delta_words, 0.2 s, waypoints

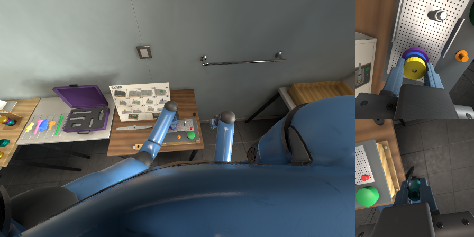R 239 742 335, -2 97 25, 100 0 6, 21. L -37 792 372, 0 100 0, 20 0 -98, 39. Base. Camera 905, 0 89 47, 100 0 0

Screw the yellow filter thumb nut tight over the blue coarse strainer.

R right 0 close 21 L left 1 down 1 near 1 cw 27 close 9 B500500500
